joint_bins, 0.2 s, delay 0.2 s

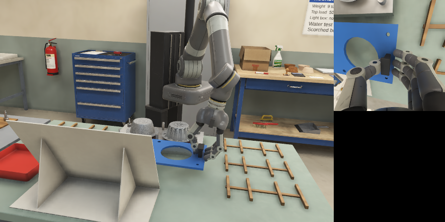R joints 41 36 -8 97 -23 59 -84, 410 -444 96, -16 -8 -98, 89 41 -18, 18, tips 0 -23 175, 30 18 177, 0 18 177, -30 18 177. Torso joints 780. Base. Camera 824 -1255 549, -55 77 -32, 80 60 4

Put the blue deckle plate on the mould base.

123 106 127 150 126 128 132 5 128 128 128 128 128 128 128 128 128 128 128 128 128 128 128 128
